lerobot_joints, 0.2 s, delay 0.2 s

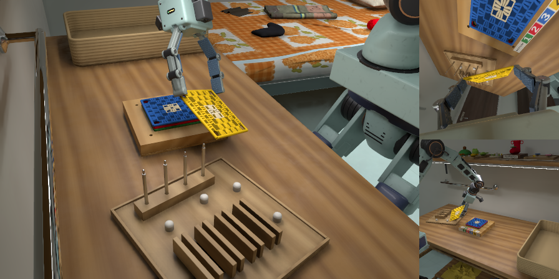R joints 42 34 18 102 26 61 16, 482 -74 139, 5 57 -82, -84 -42 -35, 123. Torso joints 311. Camera 763 489 459, -39 -72 -57, -89 46 3
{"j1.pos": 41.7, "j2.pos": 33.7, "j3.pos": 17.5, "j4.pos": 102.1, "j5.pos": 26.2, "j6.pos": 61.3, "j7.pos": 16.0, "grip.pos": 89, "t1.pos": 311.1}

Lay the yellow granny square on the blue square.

{"j1.pos": 46.4, "j2.pos": 44.9, "j3.pos": 14.4, "j4.pos": 89.7, "j5.pos": 27.0, "j6.pos": 72.7, "j7.pos": 24.1, "grip.pos": 82, "t1.pos": 312.1}
